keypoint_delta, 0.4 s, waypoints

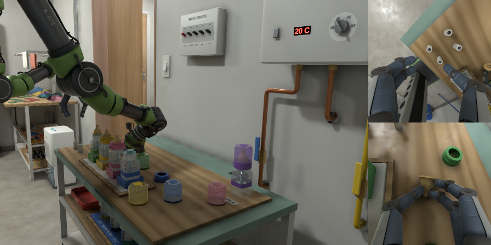R -215 364 1206, -23 70 68, 83 -23 51, 13, tips 0 -19 144, 12 18 146, -12 4 146. L -503 216 1343, 0 100 0, 98 0 -19, 55, tips 0 37 145, 12 -36 146, -12 -36 147. Base. Camera 400, 0 18 98, 100 -2 0

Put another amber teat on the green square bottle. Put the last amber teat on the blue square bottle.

R476463508548521492546524476t500502500i500499501m500498499 L500500500504500499496500501t500500500i500500500 B500500500
